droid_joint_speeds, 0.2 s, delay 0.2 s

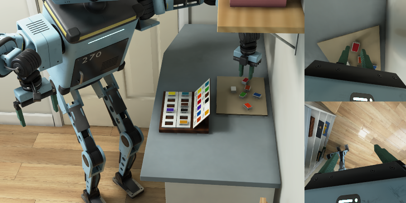R joints 15 118 24 107 118 -90 27, 420 -426 277, 0 0 -100, 0 -100 0, 110. L joints 129 75 -113 94 92 -77 126, 473 506 50, 0 0 -100, 95 31 0, 34. Torso joints 386. Base. Camera 1687 -822 1286, -66 44 -61, 59 81 -5

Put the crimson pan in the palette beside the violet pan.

[0.00, 0.00, 0.00, 0.00, 0.00, 0.00, 0.00, 0.00, -0.05, -0.01, -0.01, -0.02, -0.01, 0.04, -0.01, 0.69, 0.000, 0.000, 0.000, 0.00]
